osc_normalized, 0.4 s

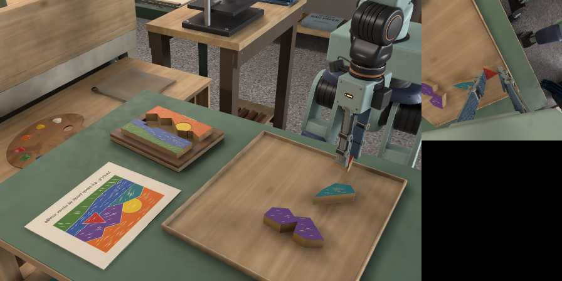R 390 89 64, 0 0 -100, -98 20 0, 33. Base. Camera 1167 304 601, -66 -50 -56, -60 80 0

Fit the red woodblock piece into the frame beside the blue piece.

[0.096, -0.316, 0.151, -0.002, -0.003, 0.040, 1.00, 0.000, 0.000, 0.000]
